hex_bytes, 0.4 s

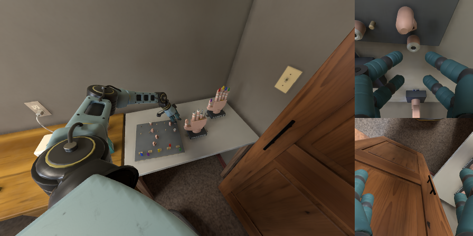R 364 48 67, 0 100 0, -78 0 63, 112, tips 19 -66 131, 19 66 131, -19 66 131, -19 -66 131. L -4 595 580, 45 88 13, -27 0 96, 27, tips 18 21 131, 19 -22 131, -19 -21 131, -19 21 131. Base. Head 39 46. Camera 652, 0 72 70, 100 0 0

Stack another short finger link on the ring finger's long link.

8008008008008008000008008008008008008008008008008008008008267FE84C7FE7F37F1C16800800800800800800800800800800800800800800800800800
